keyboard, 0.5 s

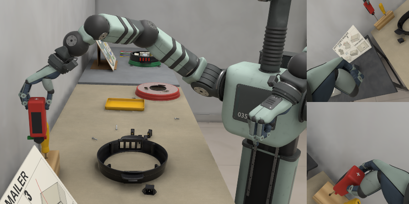R -305 330 872, -3 99 -17, -99 -6 -14, 37, tips 12 15 104, 17 64 105, 3 65 105, -10 55 101. L 260 339 715, 1 100 -1, 89 0 45, 0, tips 18 -38 67, 14 -40 105, 5 -37 62, -9 -34 56. Base. Camera 611, 2 33 94, 100 -5 0

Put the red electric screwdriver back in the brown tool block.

R> f22 x15 thumb 2 0 0
